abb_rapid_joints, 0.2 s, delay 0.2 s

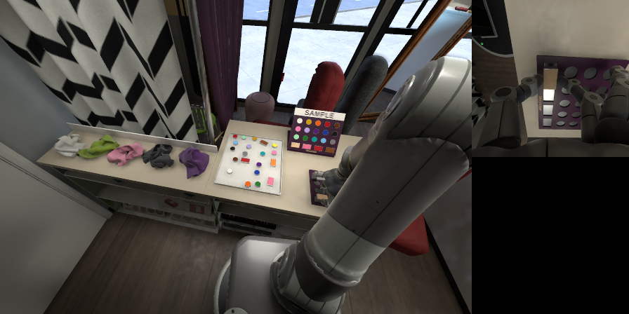R joints 23 19 -9 131 -2 34 -40, 401 -202 51, 2 0 -100, 100 -10 2, 25, tips 0 -25 176, 30 112 166, 0 23 178, -30 113 166. Torso joints 758. Base. Camera 15 164 771, 62 6 -78, 10 -99 0
MoveAbsJ [22.5,18.8,-9.1,131.4,-2.0,34.0,-40.1], vmax, fine, tool0;
g_MoveTo 24.8;
Set_thumb [0.0,-25.3,175.9];
Set_index [30.3,112.5,166.4];
Set_middle [0.0,22.8,178.2];
Set_ring [-30.3,112.8,166.3];
Set_torso [758.4];
Set_base [0.0,0.0,0.0];

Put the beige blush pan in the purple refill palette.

MoveAbsJ [22.8,20.6,-8.7,131.7,-0.6,31.5,-39.4], vmax, fine, tool0;
g_MoveTo 9.7;
Set_thumb [0.0,-23.3,175.3];
Set_index [30.3,112.6,166.3];
Set_middle [0.0,19.9,177.3];
Set_ring [-30.3,112.5,166.5];
